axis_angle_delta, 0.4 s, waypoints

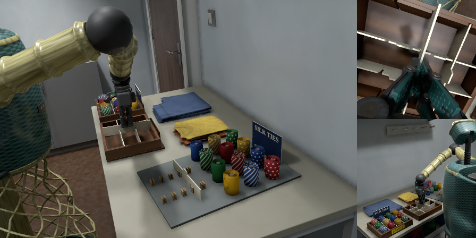R 478 137 88, -4 -2 -100, -27 96 0, 2. Base. Camera 721 -1089 630, -1 91 -41, 100 -3 -9

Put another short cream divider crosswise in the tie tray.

position: -0.2 0.0 -0.6; rotation: 0.24 -0.97 -0.02 1.7; gripper: 0.0
base: 0.0 0.0 0.0
